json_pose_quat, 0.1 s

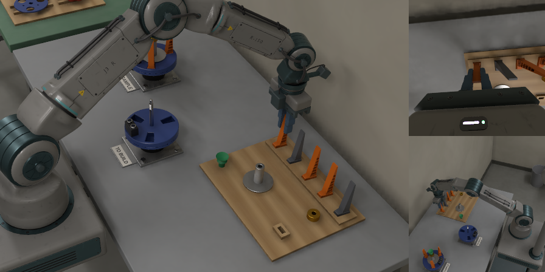R 698 -14 77, 0 0 -100, 0 -100 0, 16. Base. Camera -85 -939 1113, 38 64 -67, 88 -48 4
{"arm": {"position": [0.698, -0.014, 0.077], "rotation": [0.001, 1.000, 0.001, 0.000], "gripper": 0.016}, "base": [0.000, 0.000, 0.000]}

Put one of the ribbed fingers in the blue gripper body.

{"arm": {"position": [0.698, -0.014, 0.083], "gripper": 0.000}}
